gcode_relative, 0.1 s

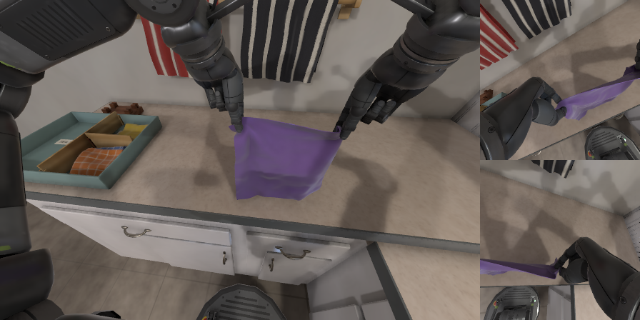R 370 -138 258, -13 24 -96, 90 -37 -22, 0, tips 4 46 121, 17 50 124, 7 45 63, -10 43 56, -22 42 51. L 367 53 258, -14 -20 -97, -99 -1 14, 0, tips 16 -41 123, 17 -54 124, 6 -45 63, -10 -43 56, -22 -42 51. Base. Head 8 42. Camera 92 11 429, 71 10 -69, 14 -99 -1

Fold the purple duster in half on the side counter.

T1 G91 G1 X-7.2 Y0.2 Z0.0 A0.0 B1.3 C-1.8 S0.0
T2 G91 G1 X-7.5 Y0.1 Z0.2 A0.0 B1.0 C0.0 S0.0
